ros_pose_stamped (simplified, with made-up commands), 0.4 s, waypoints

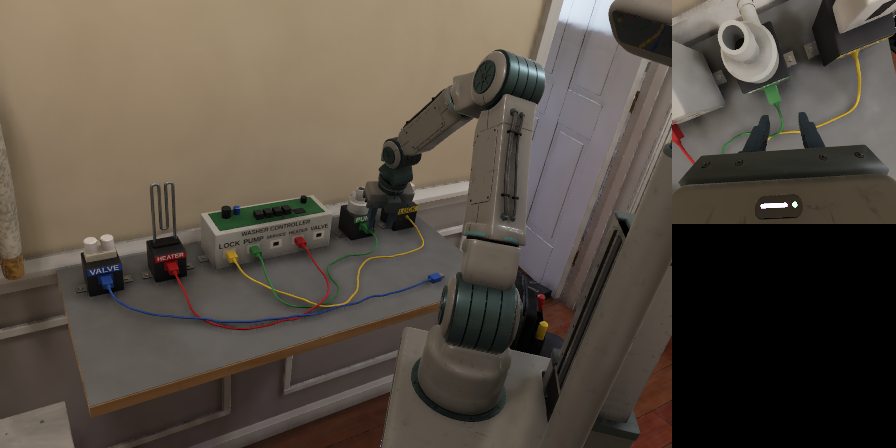R 275 -474 77, 12 -21 -97, -90 -44 -2, 41. Base. Camera 186 769 779, 14 -85 -50, -97 -21 10
pose: {position: {x: 0.2746, y: -0.4741, z: 0.0768}, orientation: {x: 0.842, y: -0.526, z: 0.106, w: 0.057}}
gripper: {position: 0.0407}
base: {forward: 0.0000, left: 0.0000, turn_left: 0.000}

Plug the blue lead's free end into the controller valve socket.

pose: {position: {x: 0.2112, y: -0.4292, z: 0.0830}, orientation: {x: 0.683, y: -0.718, z: 0.095, w: 0.094}}
base: {forward: 0.0003, left: 0.0000, turn_left: 0.000}
